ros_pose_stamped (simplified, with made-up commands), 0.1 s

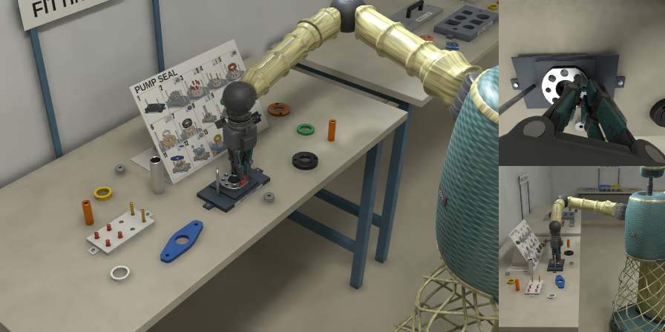R 671 -299 54, -2 1 -100, -84 -54 1, 10. Base. Camera 632 1157 1112, 1 -81 -58, -100 -1 0
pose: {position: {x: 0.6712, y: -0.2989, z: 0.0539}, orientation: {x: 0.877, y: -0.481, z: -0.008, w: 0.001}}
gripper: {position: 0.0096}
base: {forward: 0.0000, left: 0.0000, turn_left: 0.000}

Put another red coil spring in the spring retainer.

pose: {position: {x: 0.6716, y: -0.2991, z: 0.0535}, orientation: {x: 0.877, y: -0.481, z: -0.009, w: 0.001}}
gripper: {position: 0.0084}
